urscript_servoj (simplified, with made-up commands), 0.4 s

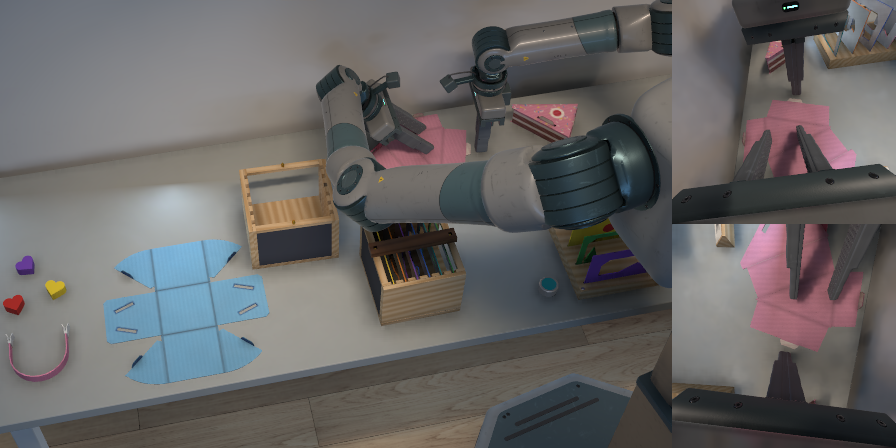R joints 61 7 -89 73 -115 81 -4, 588 29 16, -4 -1 -100, 95 -31 -4, 0. L joints 44 25 -48 57 -88 77 -91, 651 135 24, -13 -68 -72, -98 19 0, 46. Torso joints 825. Base. Camera -622 918 1658, 55 -26 -79, -41 -91 0
right: servoj([1.0661, 0.1304, -1.5513, 1.2828, -2.0089, 1.4155, -0.0675])
right: rq_move(255)
left: servoj([0.7698, 0.4379, -0.8436, 0.9902, -1.5390, 1.3471, -1.5805])
left: rq_move(163)
set_torso([0.825])
set_base([0.000, 0.000, 0.0000])

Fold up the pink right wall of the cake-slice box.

right: servoj([1.0611, 0.1199, -1.5579, 1.2598, -2.0130, 1.4106, -0.0751])
left: servoj([0.7692, 0.4214, -0.8472, 0.9445, -1.5409, 1.3387, -1.6136])
set_base([0.000, 0.000, -0.0001])
